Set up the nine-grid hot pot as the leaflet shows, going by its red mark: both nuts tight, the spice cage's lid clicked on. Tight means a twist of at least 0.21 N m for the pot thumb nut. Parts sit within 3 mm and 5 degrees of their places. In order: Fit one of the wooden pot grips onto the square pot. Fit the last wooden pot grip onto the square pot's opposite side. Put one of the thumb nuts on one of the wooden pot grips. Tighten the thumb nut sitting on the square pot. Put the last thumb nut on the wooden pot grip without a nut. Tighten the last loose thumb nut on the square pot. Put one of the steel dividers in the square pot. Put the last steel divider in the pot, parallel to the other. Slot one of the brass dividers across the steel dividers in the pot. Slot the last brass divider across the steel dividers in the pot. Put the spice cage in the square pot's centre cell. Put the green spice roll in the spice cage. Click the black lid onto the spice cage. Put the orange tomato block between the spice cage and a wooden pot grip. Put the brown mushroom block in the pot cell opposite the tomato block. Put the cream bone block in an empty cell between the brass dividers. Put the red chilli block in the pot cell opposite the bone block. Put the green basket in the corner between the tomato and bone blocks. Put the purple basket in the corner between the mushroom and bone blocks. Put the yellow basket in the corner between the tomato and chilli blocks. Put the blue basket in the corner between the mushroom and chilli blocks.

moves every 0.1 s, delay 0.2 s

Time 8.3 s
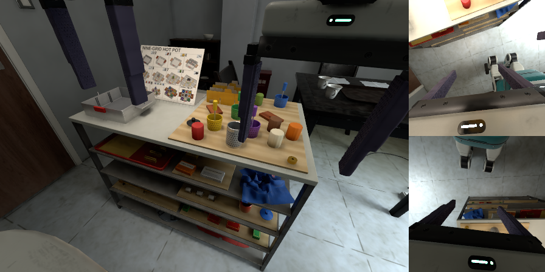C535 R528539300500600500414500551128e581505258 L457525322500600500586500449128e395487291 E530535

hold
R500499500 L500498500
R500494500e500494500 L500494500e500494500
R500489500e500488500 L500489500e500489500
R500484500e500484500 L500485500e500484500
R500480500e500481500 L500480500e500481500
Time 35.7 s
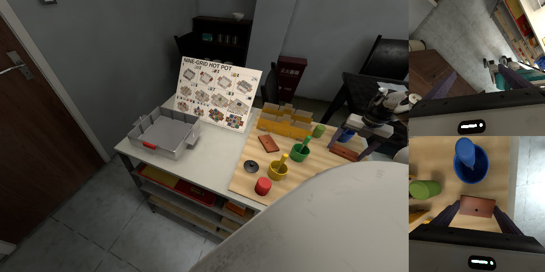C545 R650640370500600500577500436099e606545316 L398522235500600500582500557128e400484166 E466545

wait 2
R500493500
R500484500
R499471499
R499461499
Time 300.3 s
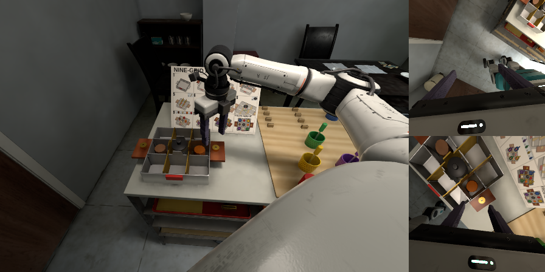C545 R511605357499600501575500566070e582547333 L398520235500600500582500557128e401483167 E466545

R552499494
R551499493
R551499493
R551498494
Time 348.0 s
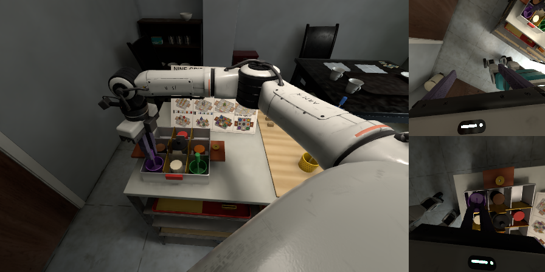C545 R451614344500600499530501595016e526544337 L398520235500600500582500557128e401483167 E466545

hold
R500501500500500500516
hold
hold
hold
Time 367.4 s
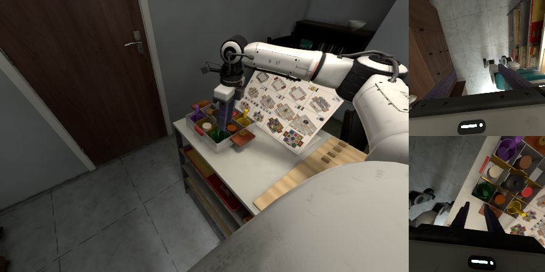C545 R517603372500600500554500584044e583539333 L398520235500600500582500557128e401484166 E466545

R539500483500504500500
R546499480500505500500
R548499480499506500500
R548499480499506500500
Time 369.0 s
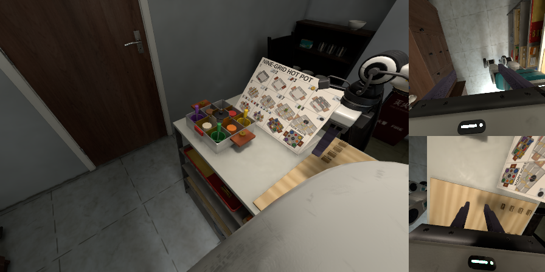C545 R597602339499600500577500564044e627531268 L398520235500600500582500557128e401483167 E466545

R548500480500505499500
R548499480499506499500e498501474
R548499480499506499500e498503479
R548500480500505500500e497501480
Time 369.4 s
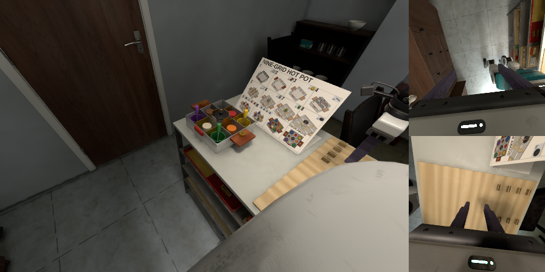C545 R616602331499600500582500558044e627530257 L398520235500600500582500557128e401484167 E466545

R549501479500505500500e497499484
R548499480500506499500e497500487
R548499480500506499500e498501491
R548499480500505499500
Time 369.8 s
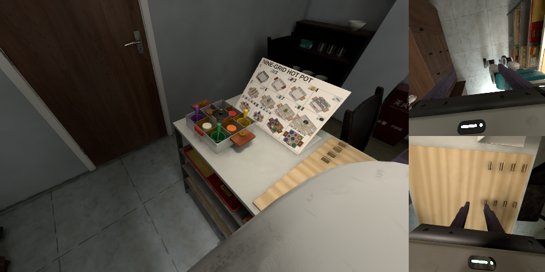C545 R640602321499600500587501550044e625531247 L398520235500600500582500557128e401484167 E466545

R548500480500505499500
R548500480499505499500
R548499480499505499500
R547499481500506499500e502504511
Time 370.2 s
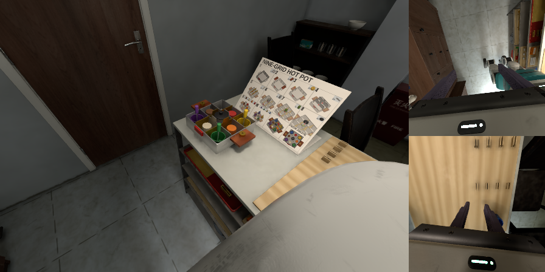C545 R662602312499600500591501542044e625531247 L398520235500600500582500557128e401484167 E466545

R546500481500505499500e502506515
R542500483500504499500
R536500486499504499500
R526499491499503498500
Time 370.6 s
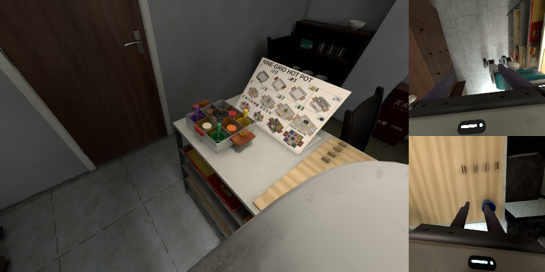C545 R682601303499600500594501535044e627533255 L398520235500600500582500557128e401484167 E466545

R516499495500502498500
R508500498500501499500
hold
hold
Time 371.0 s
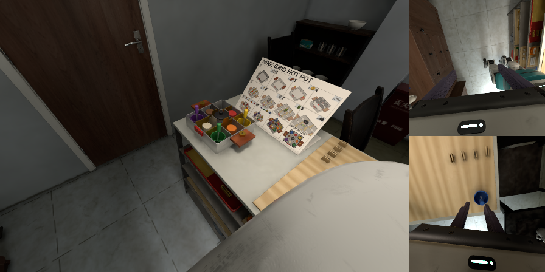C545 R692601299500600500595500531044e627533262 L398520235500600500582500557128e401484167 E466545

hold
hold
R504505502
R507510505
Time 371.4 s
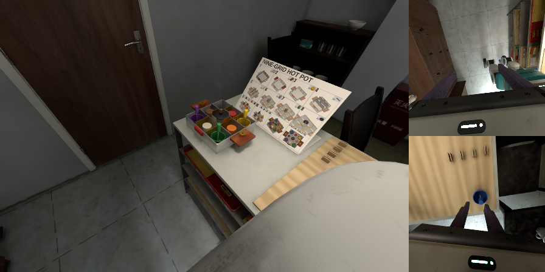C545 R693601299500600500595500531044e627533262 L398520235500600500582500557128e401484167 E466545

R507518507
R506524506
R504523503
R502520501
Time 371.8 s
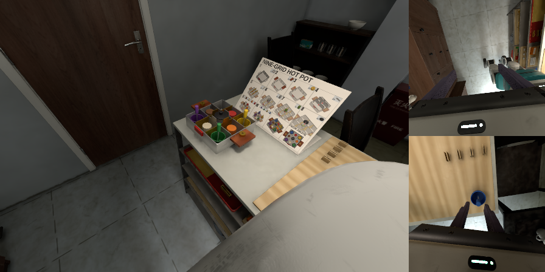C545 R695607301500600500595500531044e627538271 L398520235500600500582500557128e401484166 E466545

R500513500
R500507500
hold
R500501500
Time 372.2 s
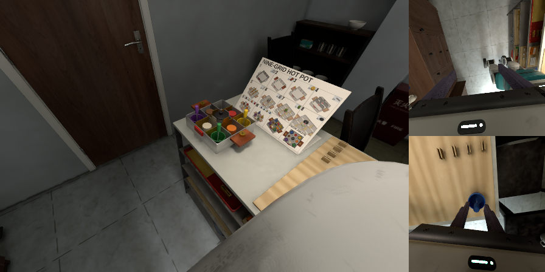C545 R696615302500600500595500531044e627541273 L398520235500600500582500557128e401484167 E466545

R500500500500500499463
hold
hold
R500500500
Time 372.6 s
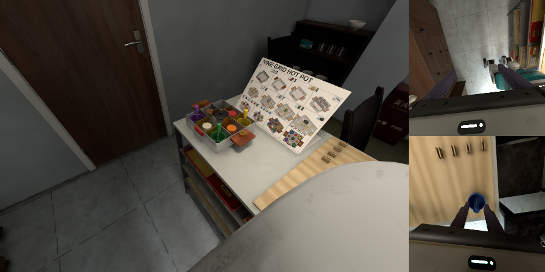C545 R696615302501600500595499531044e627541271 L398520235500600500582500557128e401483167 E466545

hold
hold
hold
hold
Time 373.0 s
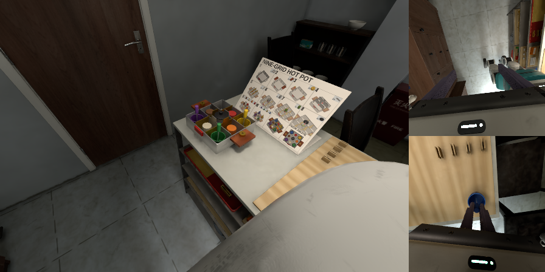C545 R696615301501600500595499531016e627541271 L398520235500600500582500557128e401483167 E466545

R498494501
R495488503
R487484507
R477482514500500501500
R467484519
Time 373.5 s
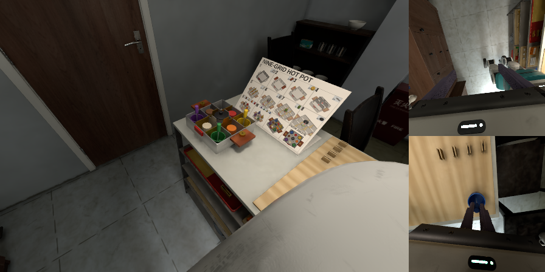C545 R695613302501600500595499531016e627539269 L398520235500600500582500557128e401483166 E466545

R461488523e499494478
R459490524e498497483
R458491524e499496490
R458491525
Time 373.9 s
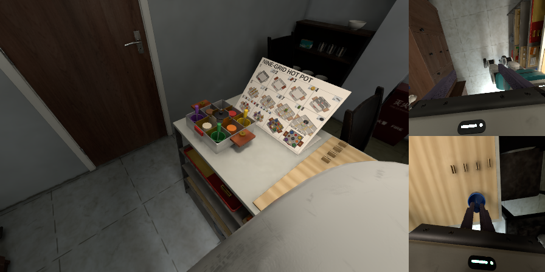C545 R679605312501600500595499531016e627534256 L398520235500600500582500557128e401484167 E466545

R459490525
R459491525
R459491525e500498505
R459490524e501501509
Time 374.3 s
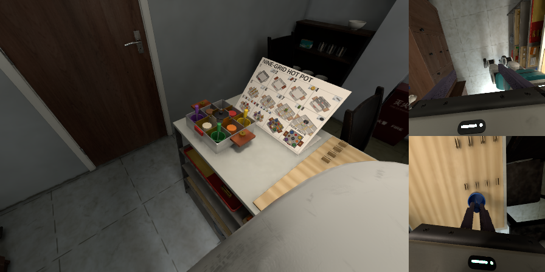C545 R661601322501600500595499531016e627530255 L398520235500600500582500557128e401483167 E466545

R459490524
R458491525
R459491525
R459490524
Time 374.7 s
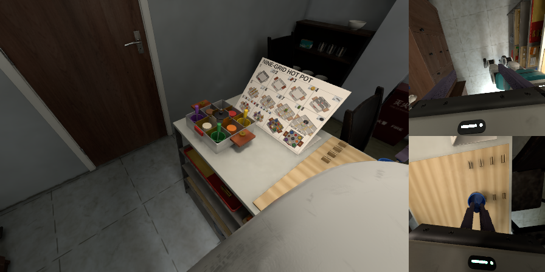C545 R642597333501600500595500531016e627530261 L398520235500600500582500557128e401484167 E466545

R459490524e499501523
R459491524500500501500e499505524
R459490524
R460490525
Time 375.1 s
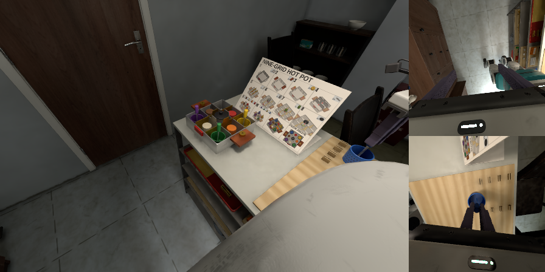C545 R624592344500600499595500531016e627529271 L398520235500600500582500557128e401483167 E466545

R460491524
R462491522
R467492520
R476495514
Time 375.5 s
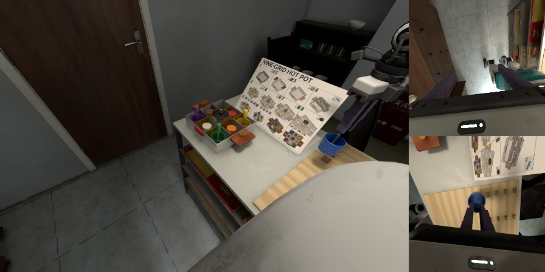C545 R608589353500600499595500531016e625530281 L398521235500600500582500557128e401484166 E466545

R486497508
R494498504
hold
hold
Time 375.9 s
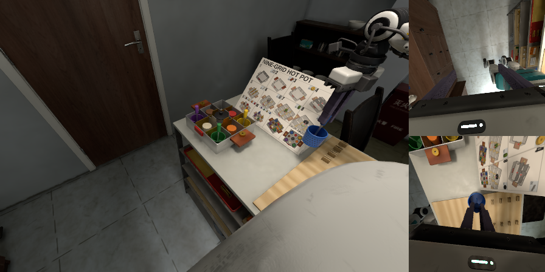C545 R596586360500600499595500531016e622530291 L398521235500600500582500557128e401484166 E466545

hold
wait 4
B503500500
B513500500
R500500500 B528500500
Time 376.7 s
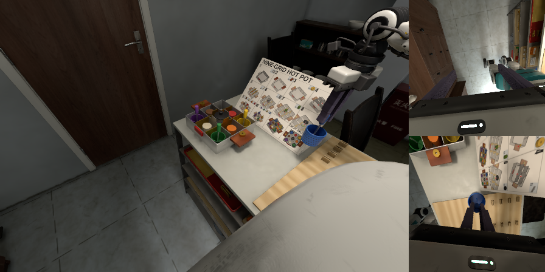C545 R596586360500600500595501531016e622530291 L398521235500600500582500557128e400484167 E466545

B542500500
B552500500
B556500500
B556500500
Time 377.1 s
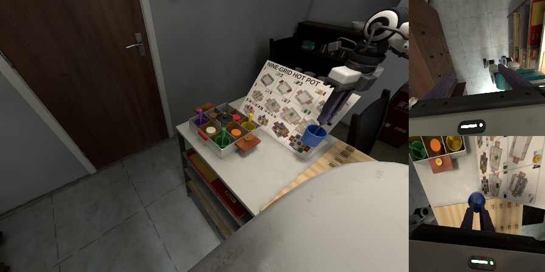C545 R596586360499600500595501531016e620530293 L398521235500600500582500557128e399484169 E466545

B551500500
B543500499
B531500499
B517500500
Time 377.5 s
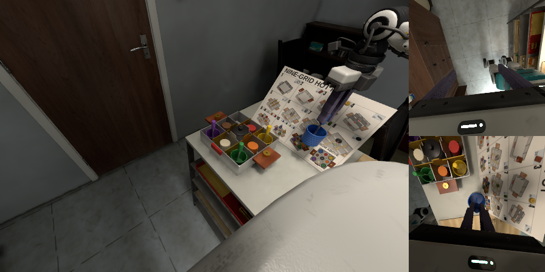C545 R596586360500600499595500531016e621530292 L398521235500600500582500557128e400484168 E466545

hold
hold
hold
hold
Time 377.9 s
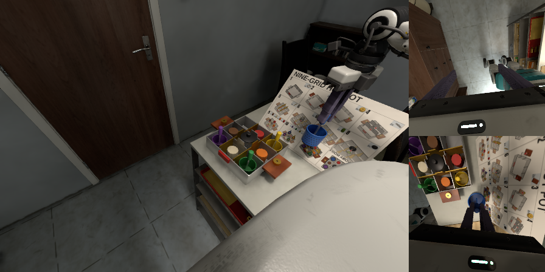C545 R596586360500600499595500531016e622530290 L398521235500600500582500557128e401484166 E466545

hold
hold
hold
hold
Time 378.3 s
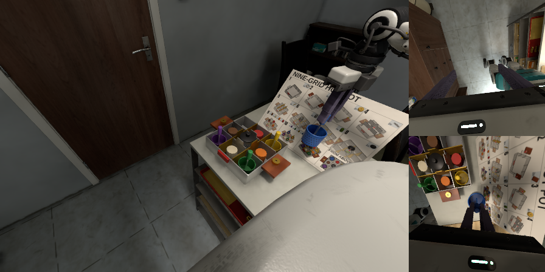C545 R596586360500600500595500531016e622530291 L398521235500600500582500557128e401484166 E466545

hold
R495497504
R489493509
R481488517500499500500
R473485524
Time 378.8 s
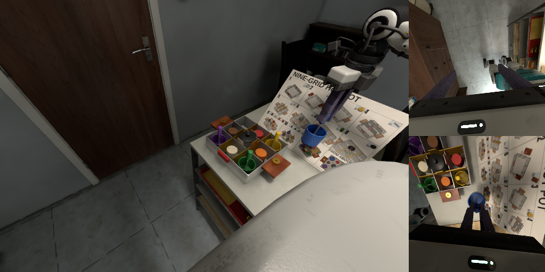C545 R595586361499600500595501531016e622530292 L398521235500600500582500557128e400484167 E466545

R468487528500499499500
R465492530
R463497531501499500500
R464501532501498500500
